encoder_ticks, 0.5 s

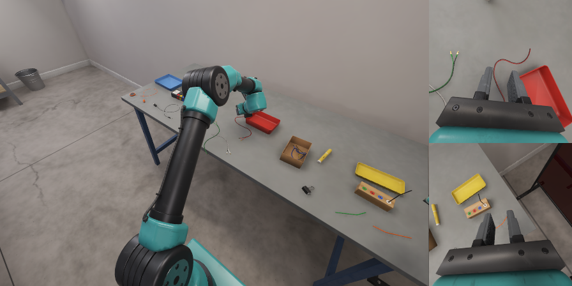R joints -2 20 112 90 -33 93, 593 -307 1025, 64 -30 -71, -41 -91 1, 26. L joints 11 50 68 103 -46 90, 783 456 899, 39 59 -71, 83 -56 -1, 32. Camera 33 50 1503, 55 44 -72, 62 -78 0
2031,2276,3323,3073,1677,3107,26,2174,2621,2817,3218,1521,3075,32

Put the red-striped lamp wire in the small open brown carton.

2030,2276,3323,3073,1677,3107,26,2198,2681,2791,3178,1548,3116,32
